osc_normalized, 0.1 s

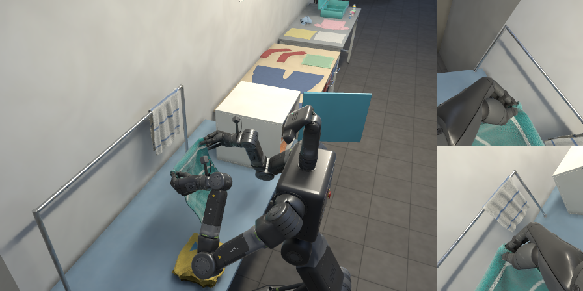R 482 -136 464, 78 56 -27, 53 -83 -18, 0, tips 17 39 125, 22 51 126, 6 52 126, -13 47 122, -28 50 109. L 486 122 467, 77 -58 -27, -55 -81 19, 0, tips 16 -39 125, 22 -51 126, 4 -47 126, -13 -47 122, -28 -49 110. Base. Camera -148 1121 1439, 33 -75 -58, -92 -39 -2

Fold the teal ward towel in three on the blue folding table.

[-0.061, 0.002, 0.002, 0.000, 0.000, 0.000, 1.00, 0.000, 0.000, 0.000, 0.000, 0.000, 0.000, 0.000, 0.000, 0.000, 0.000, 0.000, 0.000, 0.000, 0.000, 0.000, -0.057, 0.005, -0.003, 0.000, 0.000, 0.000, 1.00, 0.000, 0.000, 0.000, 0.000, 0.000, 0.000, 0.000, 0.000, 0.000, 0.000, 0.000, 0.000, 0.000, 0.000, 0.000, 0.000, 0.000, 0.000]
